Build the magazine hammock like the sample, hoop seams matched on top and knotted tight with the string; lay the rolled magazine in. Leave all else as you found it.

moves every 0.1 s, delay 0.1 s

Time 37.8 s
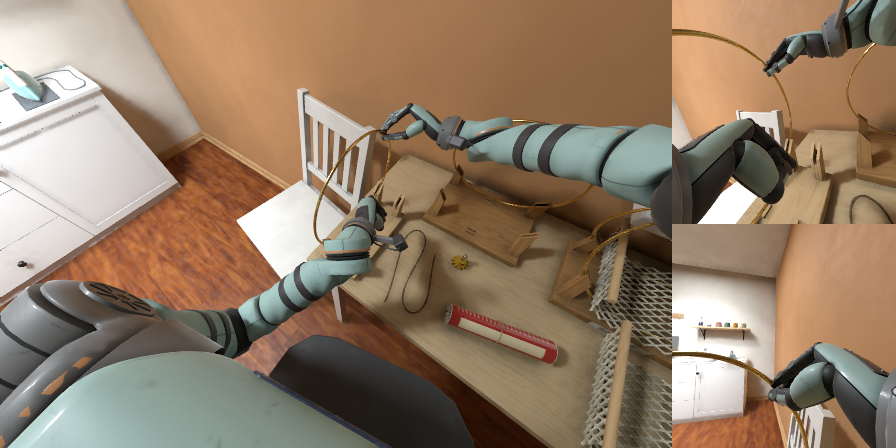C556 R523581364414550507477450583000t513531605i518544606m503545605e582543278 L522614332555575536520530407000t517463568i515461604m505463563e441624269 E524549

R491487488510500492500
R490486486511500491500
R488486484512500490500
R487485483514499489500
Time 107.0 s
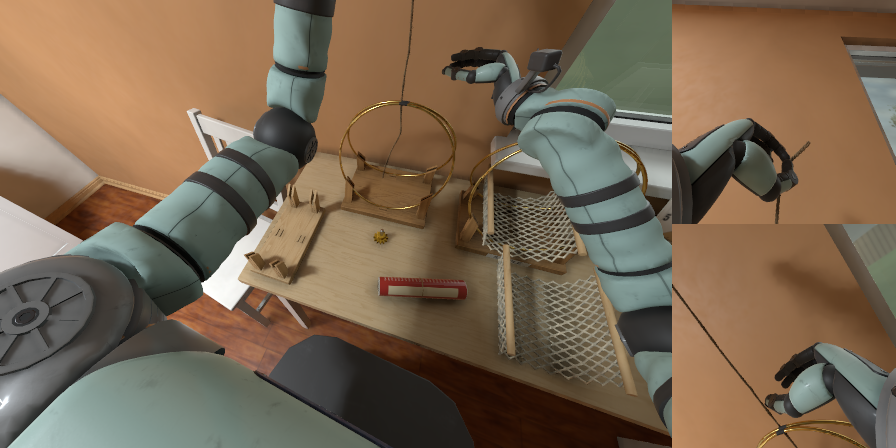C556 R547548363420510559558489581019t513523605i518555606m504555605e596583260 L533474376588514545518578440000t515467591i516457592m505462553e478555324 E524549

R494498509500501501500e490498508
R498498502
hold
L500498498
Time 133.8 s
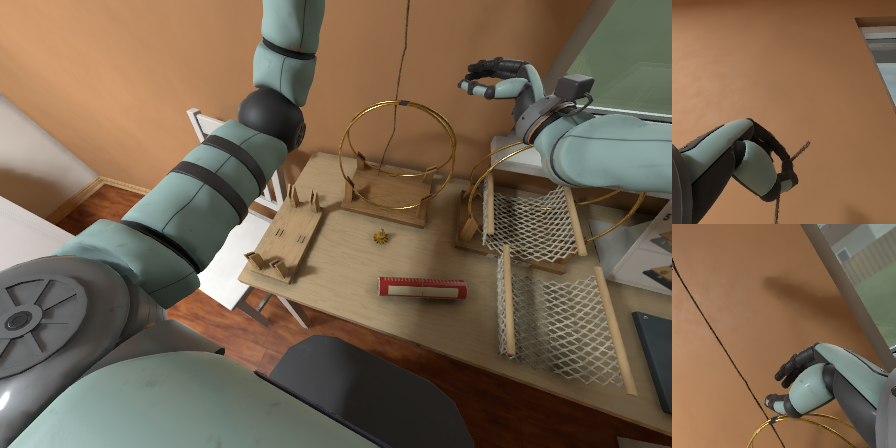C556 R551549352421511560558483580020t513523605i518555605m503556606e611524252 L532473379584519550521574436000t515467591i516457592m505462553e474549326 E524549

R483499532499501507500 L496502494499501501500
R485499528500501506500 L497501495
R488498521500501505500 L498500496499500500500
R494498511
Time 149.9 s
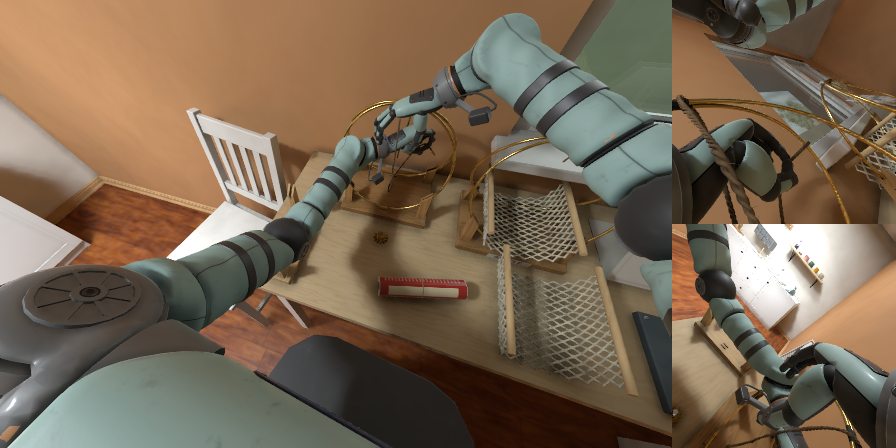C556 R527580353486599504405485527054t513506605i518572605m503572605e579549279 L555600375586549515452587490000t515467591i516457592m505462553e469599306 E524549

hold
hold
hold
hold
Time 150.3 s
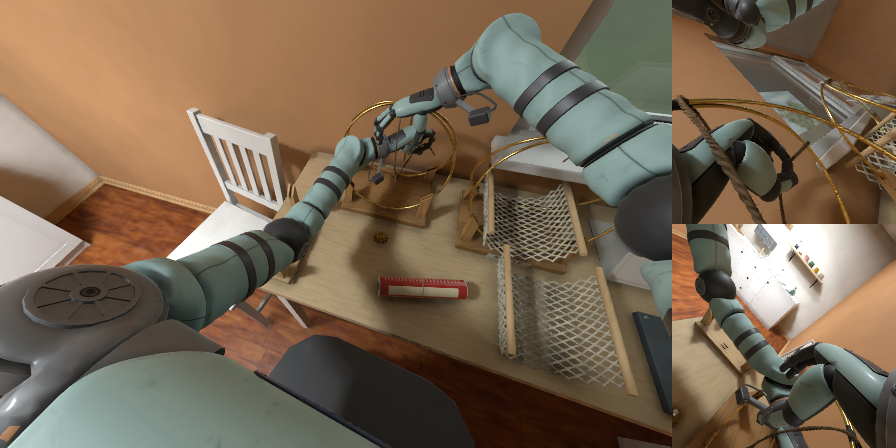C556 R527580353486599504405485527054t513506605i518572605m503572605e579549279 L555600375586549515452587490000t515467591i516457592m505462553e469599306 E524549

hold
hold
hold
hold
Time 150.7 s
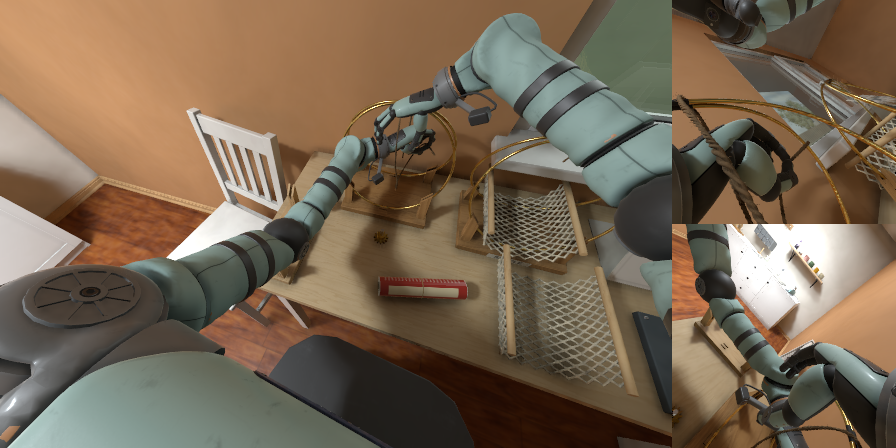C556 R527580353486599504405485527054t513506605i518572605m503572605e579549279 L555600375586549515452587490000t515467591i516457592m505462553e469599306 E524549

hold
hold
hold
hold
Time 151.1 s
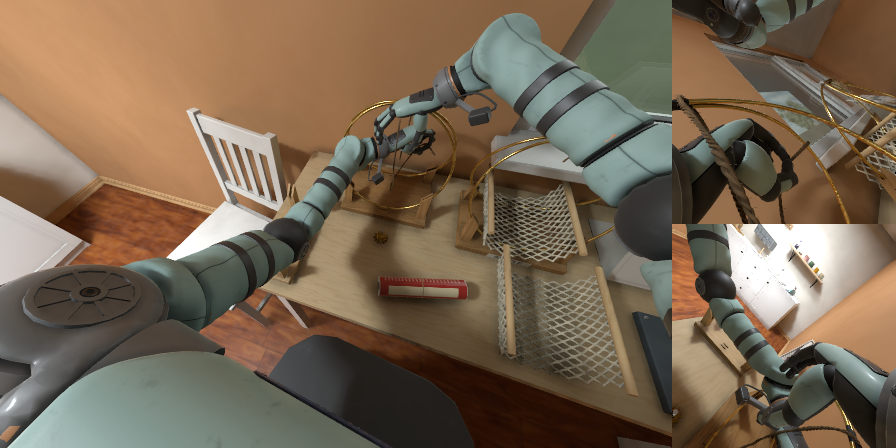C556 R527580353486599504405485527054t513506605i518572605m503572605e579549279 L555600375586549515452587490000t515467591i516457592m505462553e469599306 E524549

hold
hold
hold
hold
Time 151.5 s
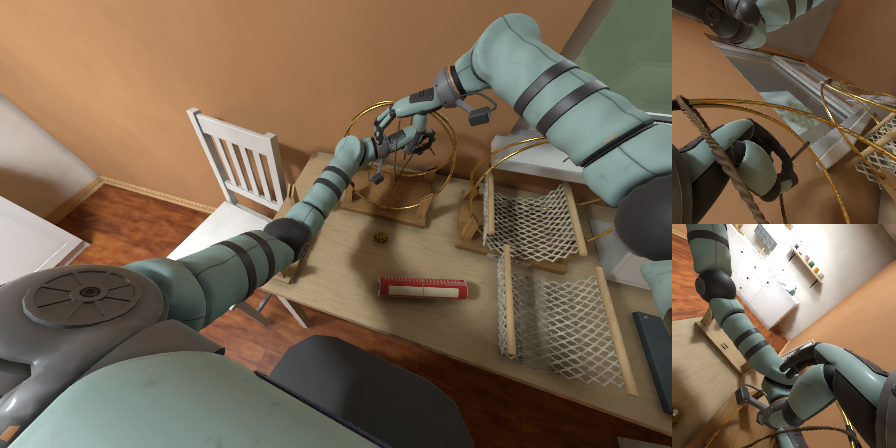C556 R527580353486599504405485527054t513506605i518572605m503572605e579549279 L555600375586549515452587490000t515467591i516457592m505462553e469599306 E524549

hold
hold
R506494490501502504500t500505500i500494500m500495500
R514490480501505509500t500511500i500489500m500489500
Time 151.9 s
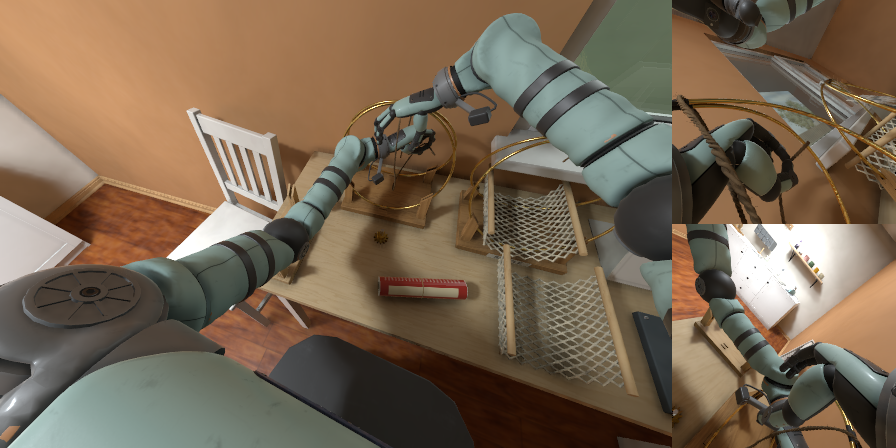C556 R527580353486599504405485527054t513506605i518572605m503572605e579549279 L555600375586549515452587490000t515467591i516457592m505462553e469599306 E524549

R521487472501507513500t500512500i500487500m500488500
R524485468501508515500t500511500i500488500m500488500e548515469
R524485466500508516500t500510500i500495500m500495500e544515465
R522487468500508517500t500503500i500496500m500495500e537518465
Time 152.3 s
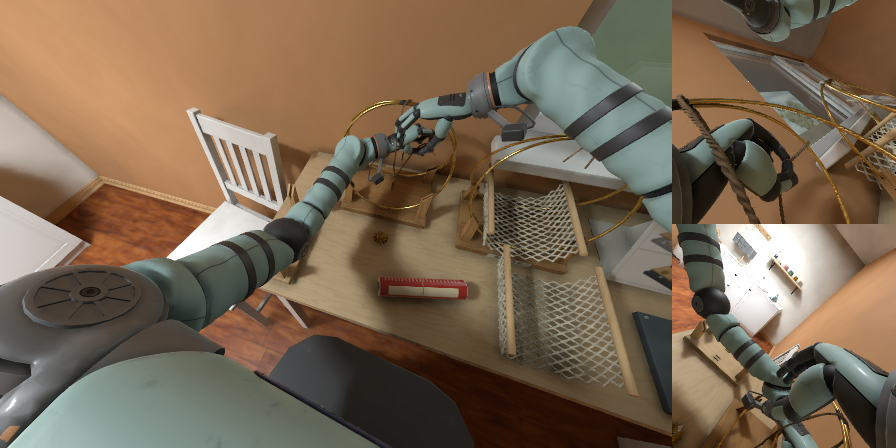C556 R534575343470595508412469535031t513517605i518560605m503561605e598555268 L555601375586549515452587490000t515467591i516457592m505462553e469599306 E524549

R517491475499509516500t500504500i500497500m500496500
R513496482498510515500t500502499i500498500m500498500
R509501488497511515500t501507498i500496499m500498499 L498497499
R506504492496512514500t500501500i500499500m500499500 L498496499
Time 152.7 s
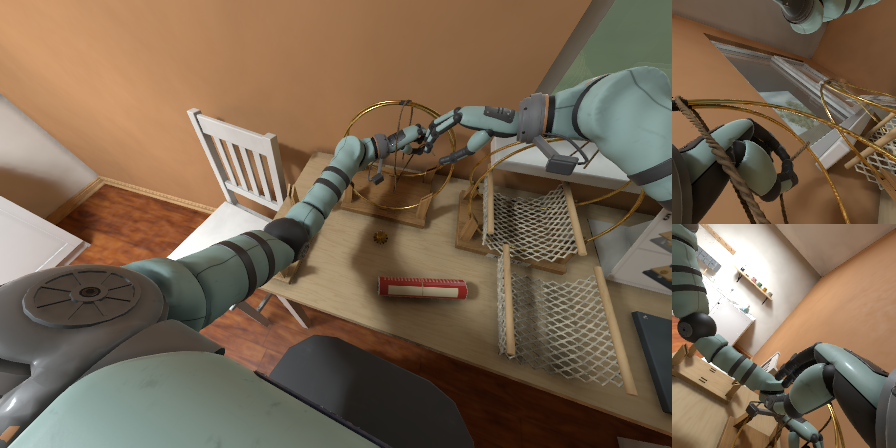C556 R542571332450585514427450547020t513522605i518555605m503555605e612562254 L555601376586549515452587490000t515467591i516457592m505462553e469599306 E524549

R504505494496512513500t500504499i500498499m500498499 L499495499
R504505494496512513500t500505499i500497499m500498499 L499494498
R504506494496512514500t499500500i500500501m500500501 L499495498
R503506494497512514500t500502499i500499500m500499500 L498495499
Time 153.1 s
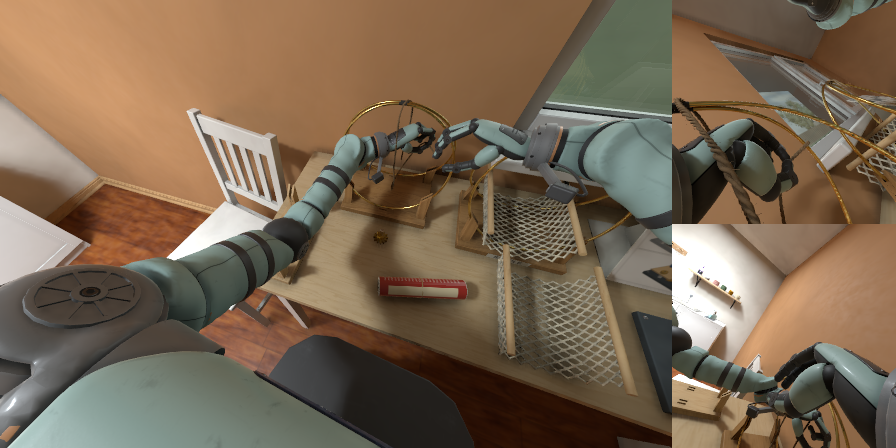C556 R544574330436575520449440562014t513527604i518553604m503554604e617569244 L555599376585550516451587490000t515467591i516457592m505462553e469599306 E524549

R503505494497512513500t500496501i500502501m500501501 L498495499
R504505494496512513500t500497501 L499495498
R503506494496511513500 L499495498
R503505494497512513500 L499495499500500501500
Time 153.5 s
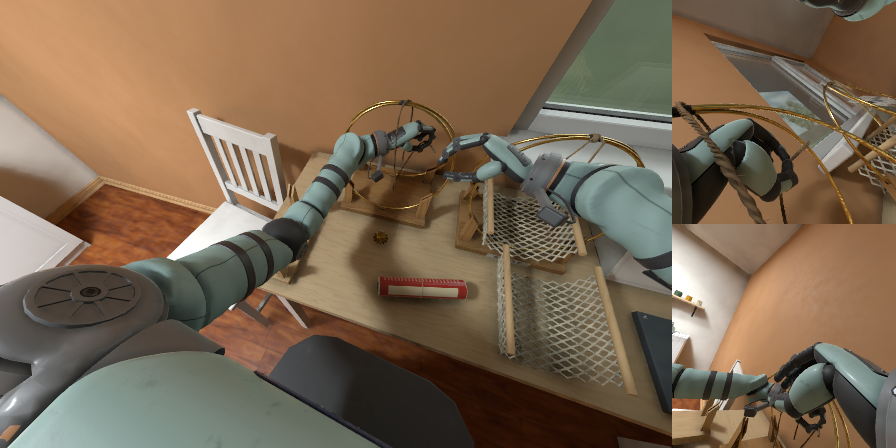C556 R546576328427562529475436573015t513526604i518553605m503554605e619574236 L555598375585550515451587490000t515467591i516457592m505462553e468599307 E524549

R502505494497512513500 L498496499
R502505494496512513500 L498496498
R502505494496512514500e507478499 L498495499
R503504494497512514500 L498495499
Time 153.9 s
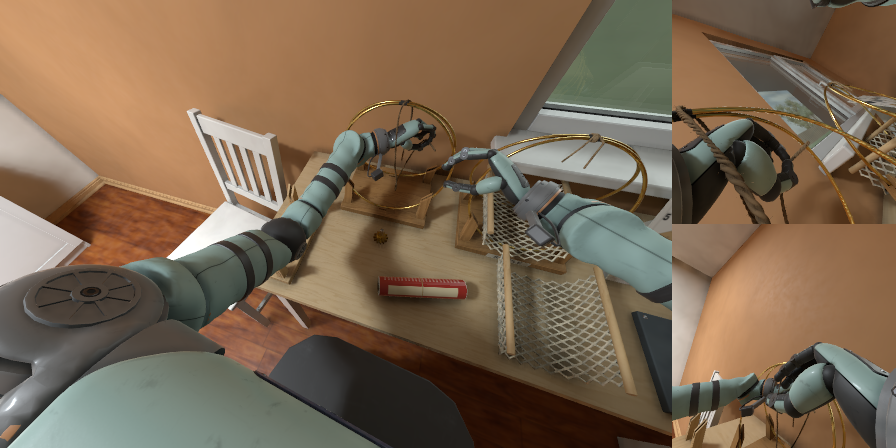C556 R547579326422548540502438578017t513524604i518554605m503554605e623568232 L555597375585550515451586490000t515467591i516457592m505462553e468599307 E524549

R503505494496512513500 L499495498499500500500
R503505494496512513500
R502506496497512513500 L499497499
R501507498497513513500
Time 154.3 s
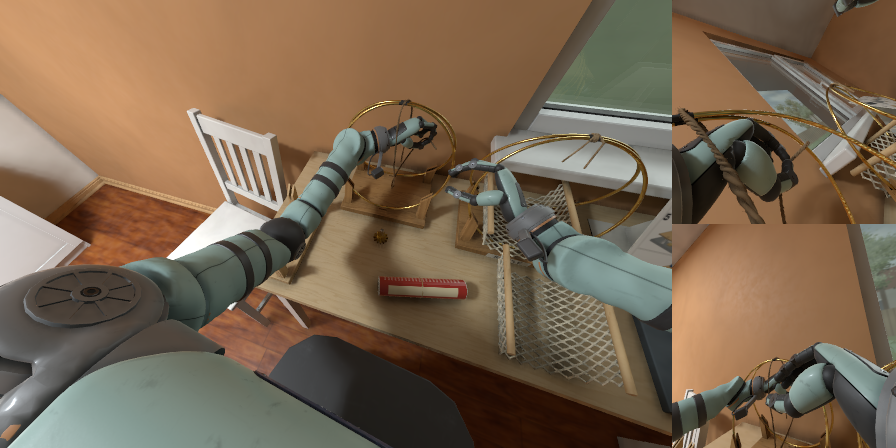C556 R549581324422534552528445579017t513524604i518554605m503554605e624566230 L555596375585551515451586489000t515467591i516457592m505462553e467599307 E524549

R500510502496513512500
R499514507496513512500
R497516512497513512500
R496518515497514511500
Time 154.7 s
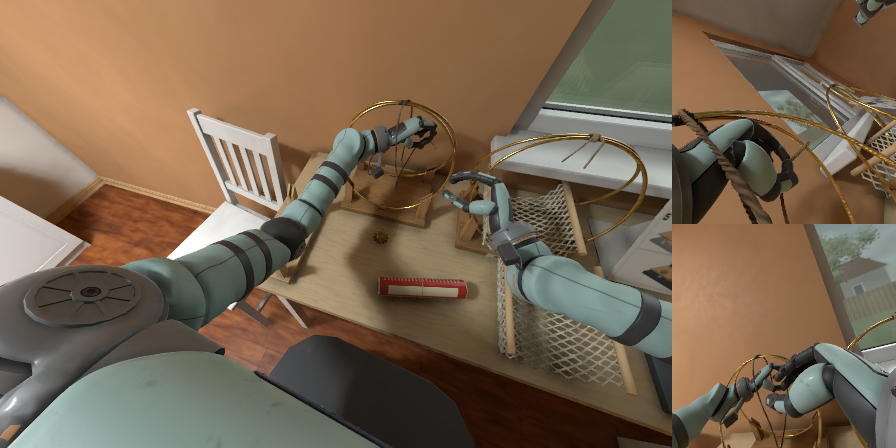C556 R550586326428523565553458573017t513524604i518554605m503554605e621574231 L555595375585551515451586489000t515467591i516457592m505462553e467599307 E524549

R496519515497514511500
R496519515497514511500
R497519516497514511500
R497518517497514512500
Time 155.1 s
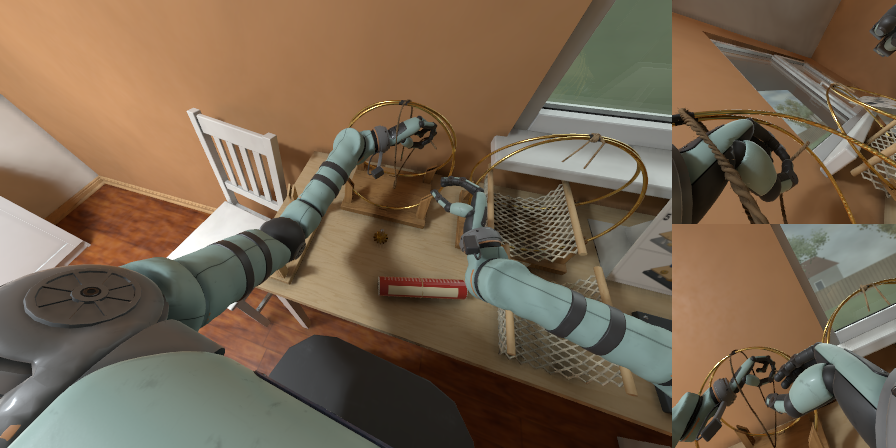C556 R549595333440514578573472562017t513524604i518554605m503554605e612587237 L555596375585551515451586489000t515467591i516457592m505462553e467599307 E524549

R496517519498513511500
R496514523499511509500
R497510529500507507500 L499498499
R497507532502504506500
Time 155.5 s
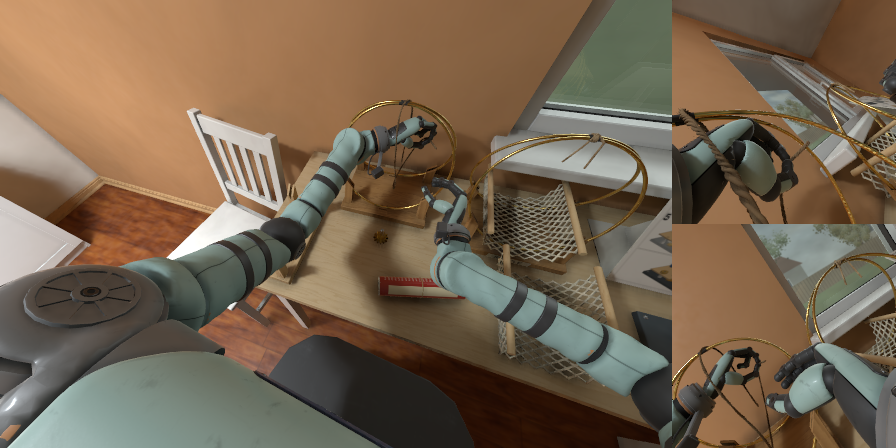C556 R548602343453508588587487547017t513524604i518554605m503554605e600597243 L555595375585551515451586489000t515467591i516457592m505462553e467599307 E524549

R498505533503502505500
R498503533503501504500
R498502530503501503500e479494522
R498502524502501503500e482493519
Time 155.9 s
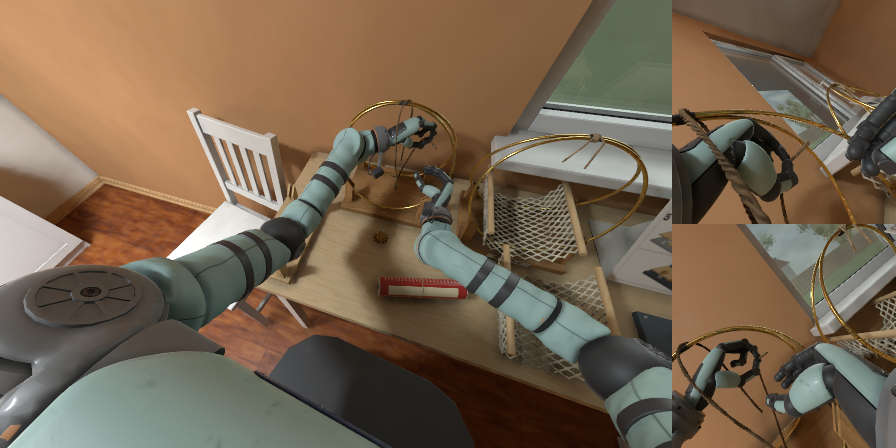C556 R548606358457501590590492543017t513524604i518554605m503554605e590598252 L555595375585551515451586489000t515467591i516457592m505462553e467599307 E524549

R499500513
R500498503
hold
hold
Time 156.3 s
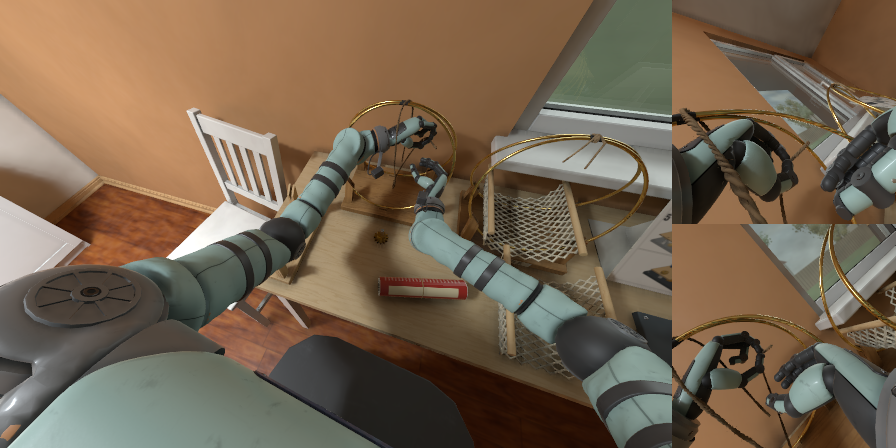C556 R547607364458498591590494542017t513524604i518554605m503554605e585596257 L555595375585550515451586489000t515467591i516457592m505462553e468599307 E524549

hold
hold
R499498500
hold
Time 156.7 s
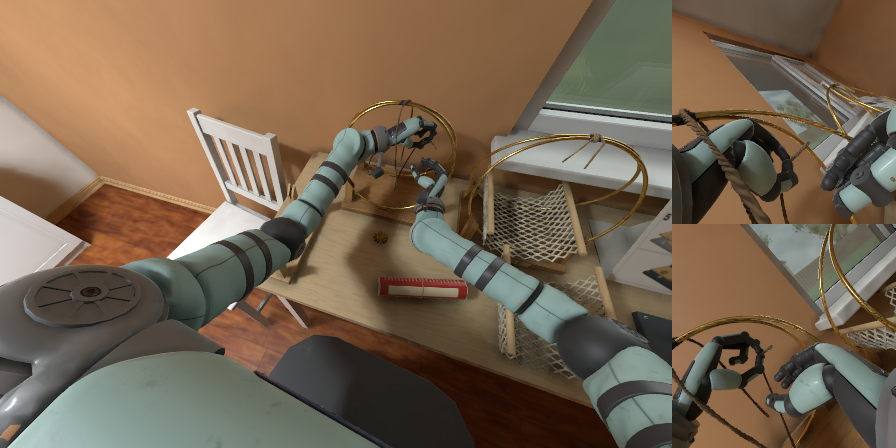C556 R547607364458498591590494542017t513524604i518554605m503554605e585596257 L555595375585551515451586489000t515467591i516457592m505462553e467599307 E524549

R500498500
hold
hold
hold
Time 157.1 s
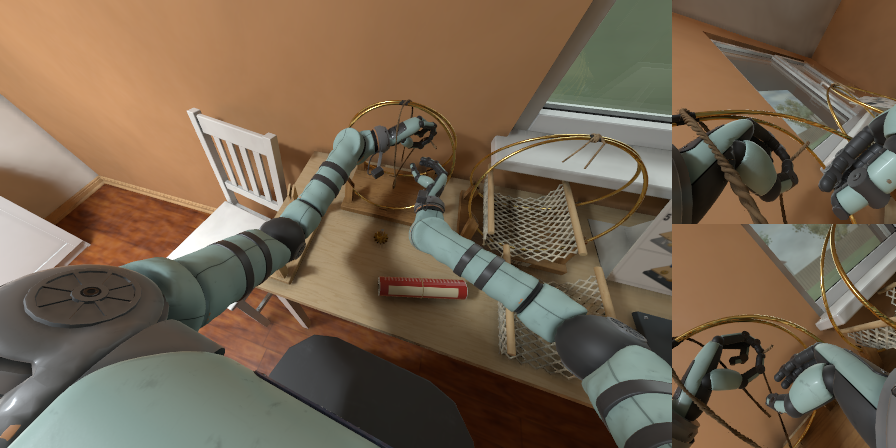C556 R547606365458498591590494542017t513524604i518554605m503554605e585596257 L555595375585550515451586489000t515467591i516457592m505462553e467599307 E524549

hold
hold
hold
hold
